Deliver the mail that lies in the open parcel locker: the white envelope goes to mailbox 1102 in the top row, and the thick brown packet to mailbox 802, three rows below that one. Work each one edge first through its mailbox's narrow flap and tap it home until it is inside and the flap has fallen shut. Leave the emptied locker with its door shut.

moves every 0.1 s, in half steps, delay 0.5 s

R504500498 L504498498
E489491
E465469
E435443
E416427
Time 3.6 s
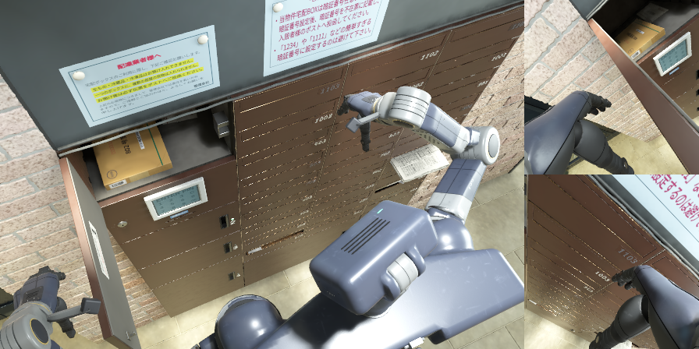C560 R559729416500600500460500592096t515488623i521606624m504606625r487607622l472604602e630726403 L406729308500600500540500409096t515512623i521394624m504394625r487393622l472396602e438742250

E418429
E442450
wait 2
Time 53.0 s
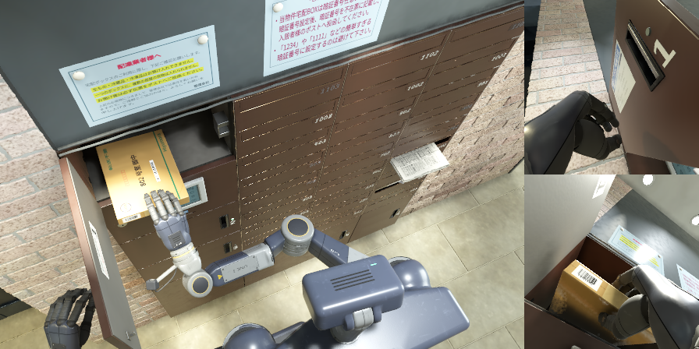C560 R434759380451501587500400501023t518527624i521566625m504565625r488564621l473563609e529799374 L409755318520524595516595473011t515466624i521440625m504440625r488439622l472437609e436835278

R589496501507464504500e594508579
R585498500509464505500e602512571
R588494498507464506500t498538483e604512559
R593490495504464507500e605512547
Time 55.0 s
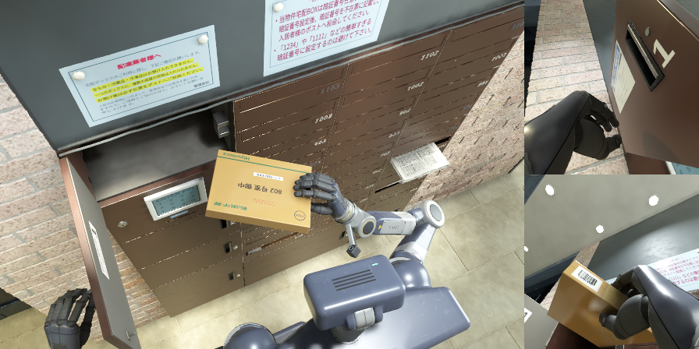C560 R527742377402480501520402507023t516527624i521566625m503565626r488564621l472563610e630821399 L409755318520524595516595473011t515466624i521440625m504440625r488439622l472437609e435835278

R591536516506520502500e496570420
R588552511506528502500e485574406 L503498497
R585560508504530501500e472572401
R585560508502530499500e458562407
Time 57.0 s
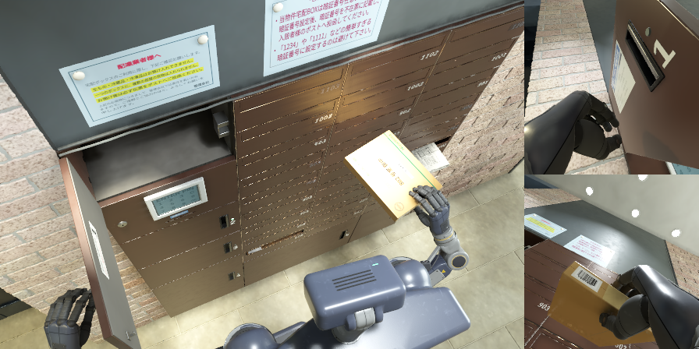C560 R614798405437492577499401489023t516527624i521566625m504565626r488564621l472563609e598872338 L409755318520524595516595473011t515466624i521440625m504440625r488439622l472437609e435835278

hold
hold
hold
R501500498
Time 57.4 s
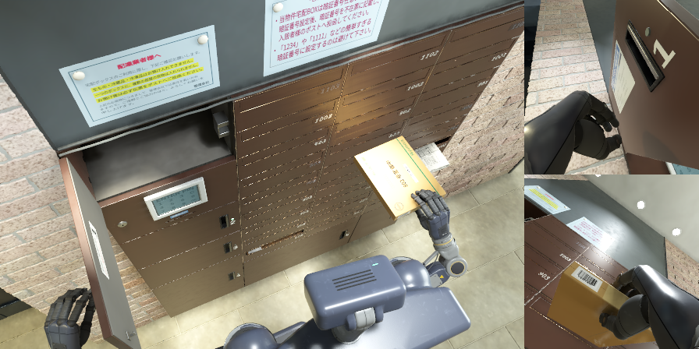C560 R619808408448497585493400493023t516527624i521565625m504565626r488564621l472564609e593872336 L409755318520524595516595472011t515466624i521440625m504440625r488439622l472437609e435835278

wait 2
Rt496538483l501498499
hold
R499498502
R493498509503498503500
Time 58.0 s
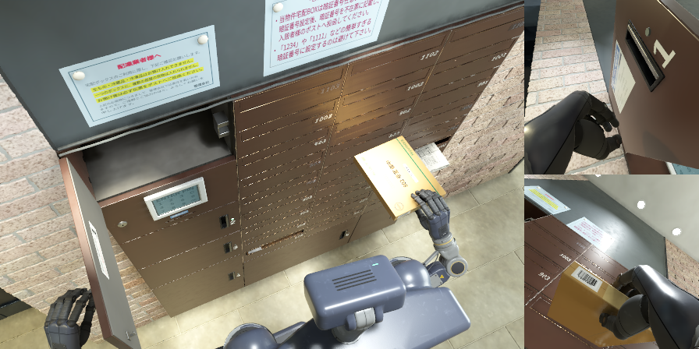C560 R619808408448497585493400493023t516527624i521565625m504565626r488564621l472564609e593872336 L409755318520524595516595473011t515466624i521440625m504440625r488439622l472437609e435835278

R487500515503498505500
R487500517503498505500
R486498519503498505500
R487498525t498538483m501487494l501498500
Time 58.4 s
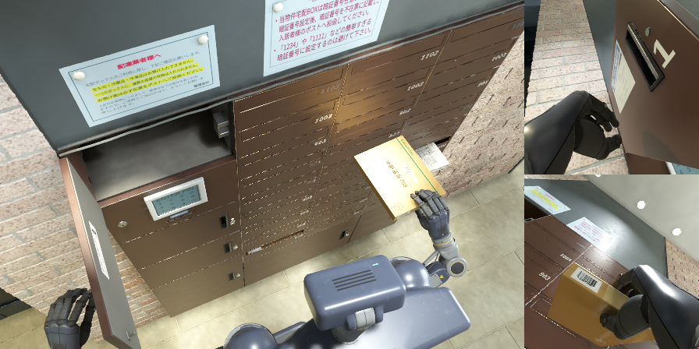C560 R619808408448497585493400493023t515527624i521565625m504565626r488565621l472565609e593872336 L409755318520524595516595473011t515466624i521440625m504440625r488439622l472437609e435835278

R485500529
R482500532
R481498536502502501500
R478500548
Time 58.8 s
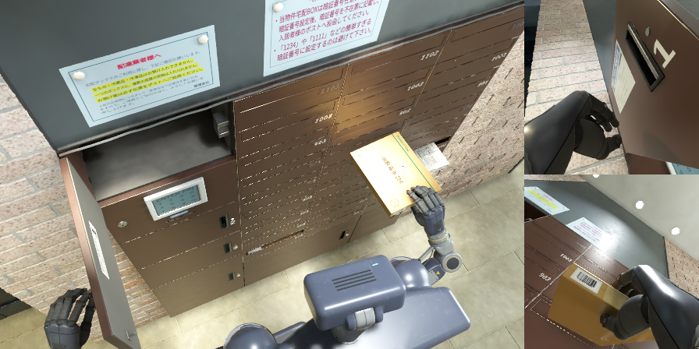C560 R616808412446495584496400492023t514527624i521565625m504565626r488565621l472565609e593872335 L409755318520524595516595473011t515466624i521440625m504440625r488439622l472437609e435835278

R468504568t506540482i498481493m501489496l500498500
R458506588498502499500
R452506596
R448504595
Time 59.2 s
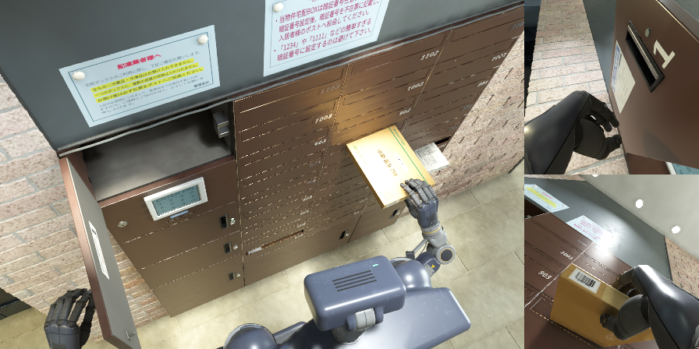C560 R612808418446494584497400491023t514526624i522565625m504564625r488565621l473565609e593872335 L409755318520524595516595473011t515466624i521440625m504440625r488439622l472437609e435835278

R495504509500498500500t503541482l501498499 L494504513
L487508525
L488506519
R495500503 L505496495
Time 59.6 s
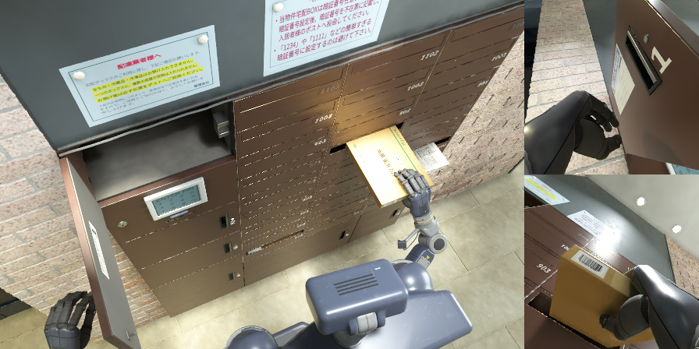C560 R609806427449493586497401490023t516526624i520564624m505564624r488564621l472564609e596872336 L409755317520524595516595473011t515466624i521440625m504440625r488439622l472437609e435835278

R508494488
R510494486501498502500 L509496490
R507496491
L501500502
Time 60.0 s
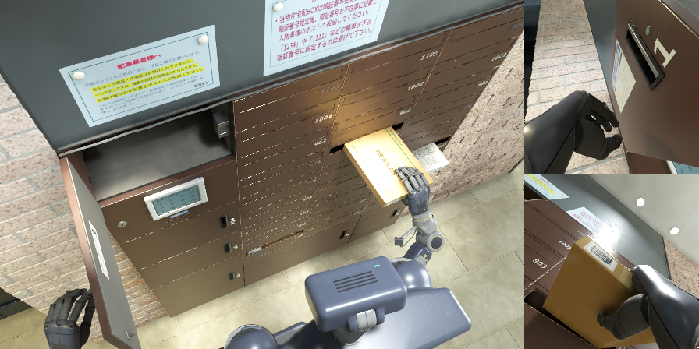C560 R608807429451493587496401490023t519526624i519565625m505564625r488563621l472562609e595872336 L408756319519525595516595472011t515466624i521440625m504440625r488439622l472437609e436835278

R499500502
hold
R500500500 L501498496
hold
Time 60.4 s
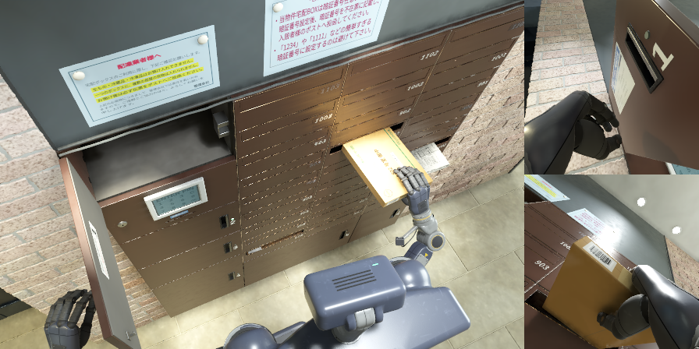C560 R608807428450493586496401490023t520526624i519565625m505563625r488562621l472562608e596872337 L409755317520524595516595473011t515466624i521440625m504440625r488439622l472437609e435835278

R503498497
R505498491
R505500489502500499500
R505504491505502495500
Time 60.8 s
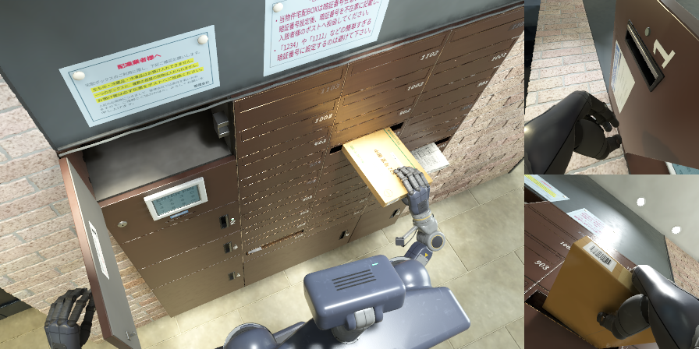C560 R608807429450493586497401490023t520526624i519565625m505564625r488562621l472562608e596872336 L409755318520524595516595472011t515466624i521440625m504440625r488439622l472437609e435835278

R504504493505502495500
R501502496
R502500499502500501500
hold
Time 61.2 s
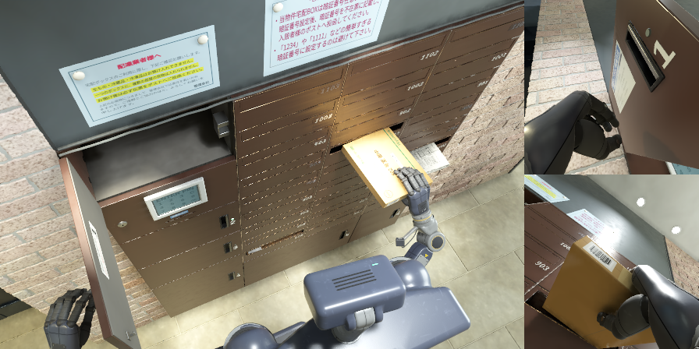C560 R608807428450493586496401489023t520526624i519565625m505564625r488562621l472562608e596872336 L409755318520524595516595473011t515466624i521440625m504440625r488439622l472437609e435835278

hold
hold
Ri501480492m500489495r500497499l499500500
R499498504502502501500
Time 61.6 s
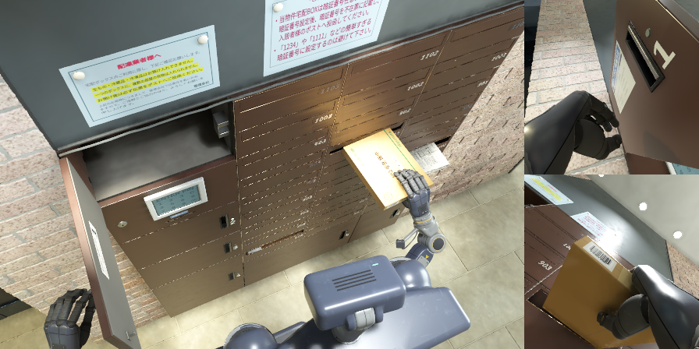C560 R609808427450492586494401487023t520526624i519565625m505564625r488562621l472562608e595872336 L409755318520524595516595473011t515466624i521440625m504440625r488439622l472437609e435835278

R492500512
R488500519502502499500
R487498523502502499500
R485498531
R480498542502502501500
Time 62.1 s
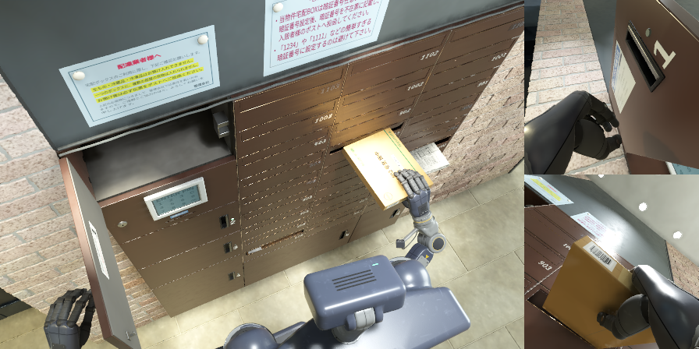C560 R609808427450492586494401487023t520526624i519565625m505564625r488562621l472562608e595872336 L409755318520524595516595473011t515466624i521440625m504440625r488439622l472437609e435835278

R477498550r500497499l501499500
R474498555
R473498557502502501500
R475498557
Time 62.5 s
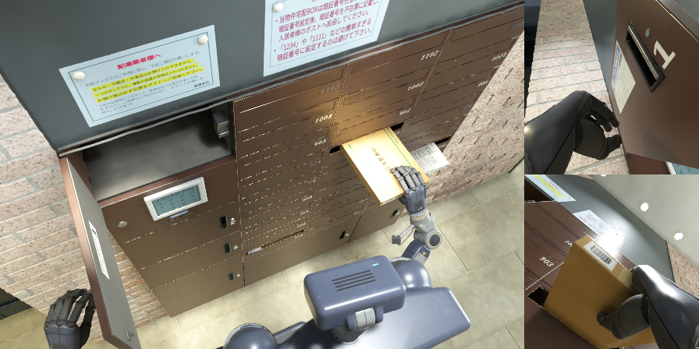C560 R606808431452491587492401486023t520526624i519565625m504563625r488562621l471562609e596872337 L409755318520524595516595473011t515466624i521440625m504440625r488439622l472437609e435835278

R475498557
R473498557499502502500
R479498544
R493498519502502501500
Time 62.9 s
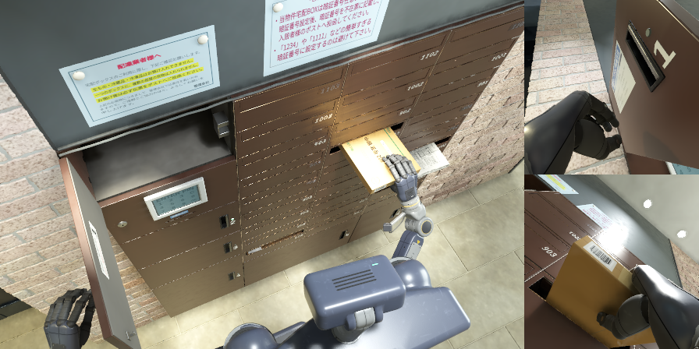C560 R602808440453491588492401486023t520526624i520565625m504563625r488562621l472561609e601872341 L409755318520524595516595473011t515466624i521440625m504440625r488439622l472437609e435835278

hold
hold
hold
hold
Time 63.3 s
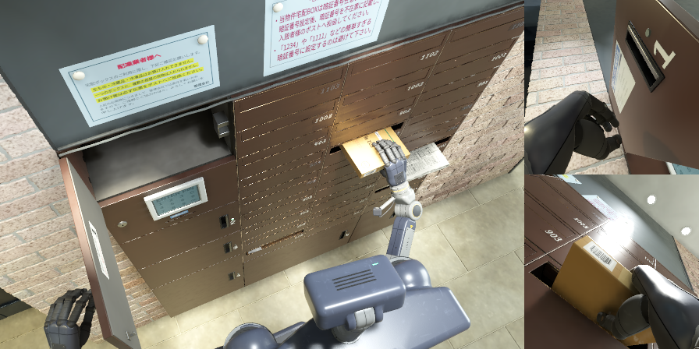C560 R595808456454491588492401486023t520526624i520565625m504563625r488562621l472561609e606870349 L409755318520524595516595473011t515466624i521440625m504440625r488439622l472437609e435835278

R502500499499500502500t499531489i500484495m500492497
Rt499511498i500495499m500497499r500499500
R501498496t500499500i500501500m500501500r500501500l500501500
Rt500498500i500502500m500502500r500502500l500503500
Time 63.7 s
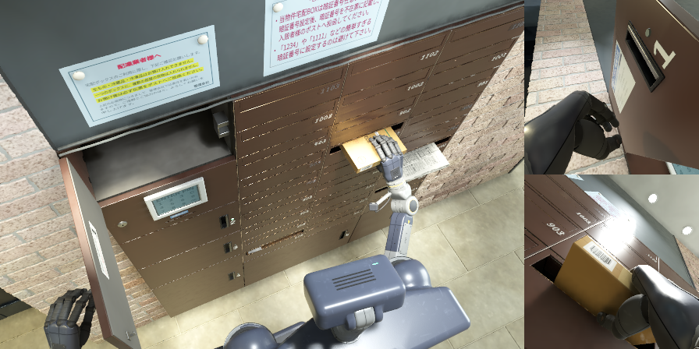C560 R593808458454491588492401486023t520526624i520565625m504563625r488562621l472561609e607870351 L409755318520524595516595473011t515466624i521440625m504440625r488439622l472437609e435835278

Rt500498499i500504500m500504500r500504500l500504500
Rt500498499i500505500m500505500r500505500l500504500
R502500501500500500500t498493499i501510500m500510500r500511500l500515500
Rt496494500r500510501l500515500
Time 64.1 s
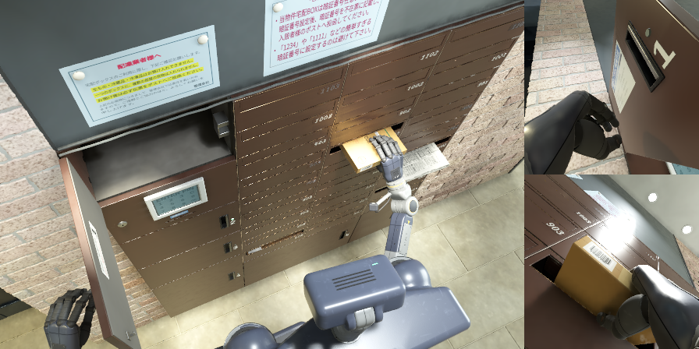C560 R593808459454492589492401486024t520525624i519565625m504564625r488562621l472561609e607870351 L409755318520524595516595473011t515466624i521440625m504440625r488439622l472437609e435835278

Rt496497500i501506500l501513500
Ri501504500l502509499
R504500495t498502500r500501500
R512498479i501502501
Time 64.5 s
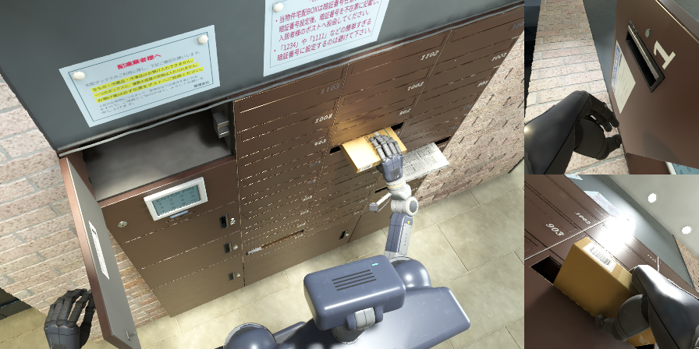C560 R593808458454491589492401486032t520521624i519569625m504567625r488566621l472565609e607870351 L409755318520524595516595473011t515466624i521440625m504440625r488439622l472437609e435835278

R520498460l500499500
R522498452l499495501
R521498454i500499500l499494501
R514500473
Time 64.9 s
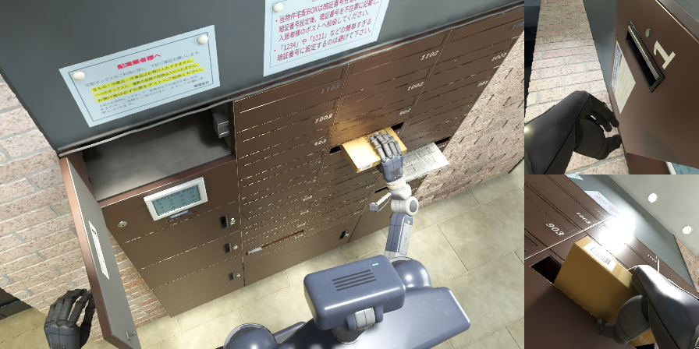C560 R593808458454492589492401486045t516516624i521578625m504575625r488576622l473582609e607870351 L409755318520524595516595473011t515466624i521440625m504440625r488439622l472437609e435835278

R507500491i500498500
hold
Rt500503501i500496500r500496500l500495500
Rt500504501i500499500m499500500r500495500
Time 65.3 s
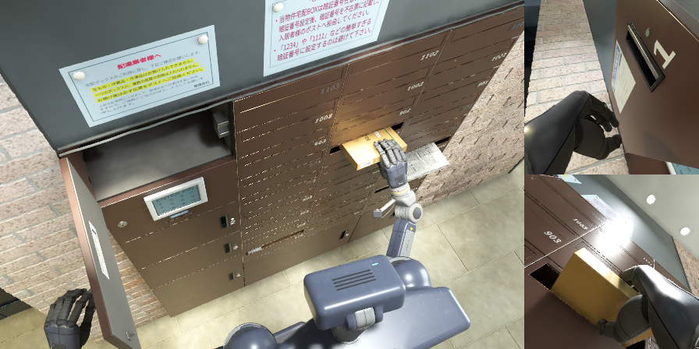C560 R596808452454492589492401486045t515518624i521580626m504575625r488576622l473584608e604871346 L409755318520524595516595473011t515466624i521440625m504440625r488439622l472437609e435835278

Rt500504500m499500500r500495500l500495500
Rt500505500m500501500r500500499l500495500
Rt500505500m501500500r500501500l500495500
Rr500501500l501500500
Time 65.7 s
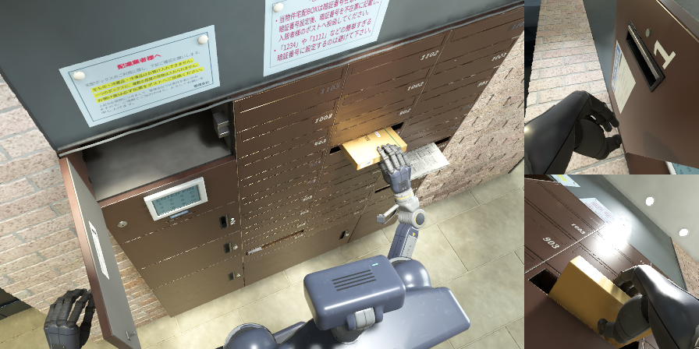C560 R598808448454492589492401486045t515518624i521579626m504576625r488576622l472578609e603871344 L409755318520524595516595473011t515466624i521440625m504440625r488439622l472437609e435835278

Rt500504500l500501500
Rt500505500
Rt500505500
Rt500504500
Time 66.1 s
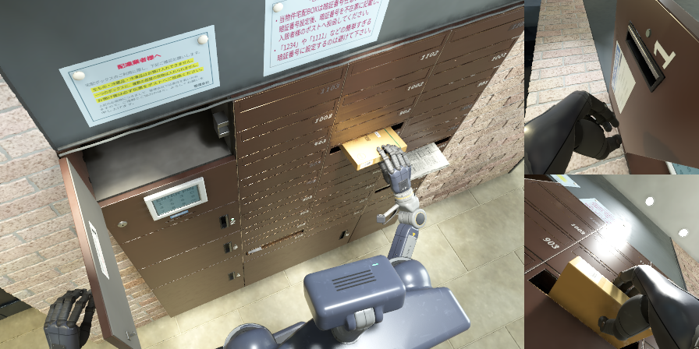C560 R598808448454491589492401486040t515522624i521578626m503576625r488572622l472573609e603871344 L409755318520524595516595473011t515466624i521440625m504440625r488439622l472437609e435835278

Rt500504500
Rt500504500
Rt500501499i499498499
Rt501515494i499490498m500496499r500498500
